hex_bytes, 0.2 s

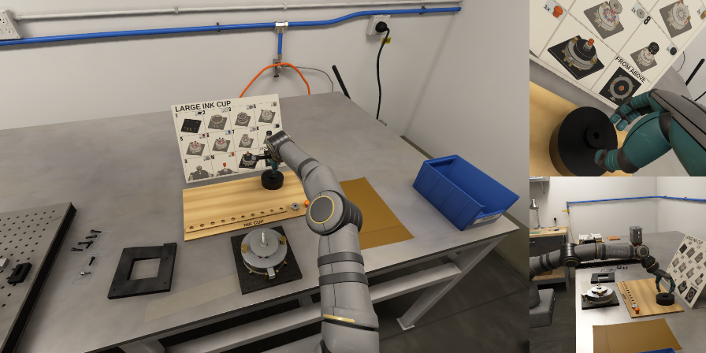R 39 589 727, 0 100 0, 8 0 100, 36, tips 12 15 104, 20 64 105, 6 64 105. Base. Camera 661, 0 65 76, 100 0 0

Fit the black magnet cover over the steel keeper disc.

8297FD8338008008008BB800800800800800800800800800800800800
